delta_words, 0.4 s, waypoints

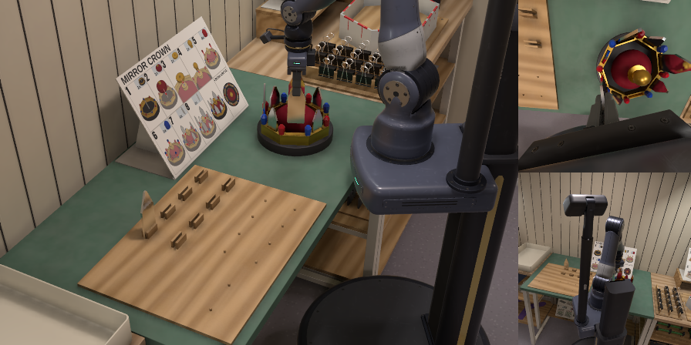R 92 924 1645, 0 100 0, 7 0 100, 4. Base. Camera 1119, 0 59 81, 100 1 0

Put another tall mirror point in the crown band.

R left 1 down 6 tipaway 0 close 4 B500500500
